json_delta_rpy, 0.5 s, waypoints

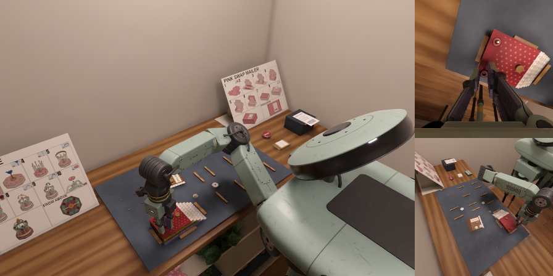R 492 271 914, 0 0 -100, 37 -93 0, 15. Base. Camera -26 522 1685, 62 -51 -60, -64 -77 1

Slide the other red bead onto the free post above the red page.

{"arm": {"position": {"x": 0.2, "y": -0.2, "z": -20.4}, "rotation": {"roll": 0.0, "pitch": 0.1, "yaw": -0.1}, "grip": 0.09}, "base": {"forward": -0.1, "left": 0.0, "turn_left": 0.0}}
